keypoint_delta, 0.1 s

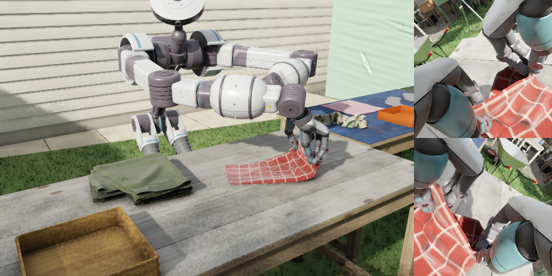R 354 497 1184, 0 100 -1, 91 1 42, 0, tips 22 57 152, 30 74 153, 6 59 152. L 336 497 1310, 0 100 0, -99 0 15, 0, tips 23 -50 151, 29 -70 154, 6 -70 153. Base. Camera 1383, -1 33 94, 100 2 0

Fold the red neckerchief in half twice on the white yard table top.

R495485500t503526487i499484494m500495497 L496486499499500500499500500t502477490i500517493m500508496 B500500500
